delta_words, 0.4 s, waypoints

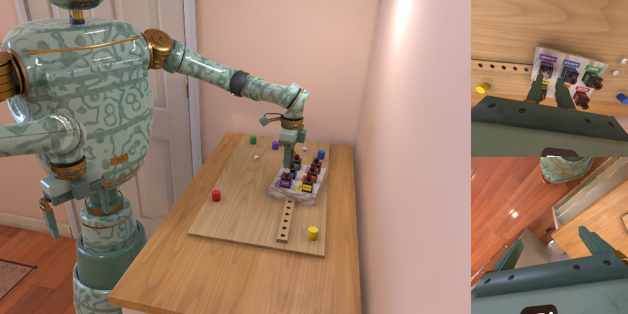R -345 498 668, 0 100 0, 66 0 75, 110. L 171 537 1028, 0 100 1, 37 -1 93, 26. Base. Camera 1526, 0 45 89, 100 0 0

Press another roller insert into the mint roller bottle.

R away 1 tipaway 0 L right 28 up 13 away 105 cw 1 open 3 B500500500
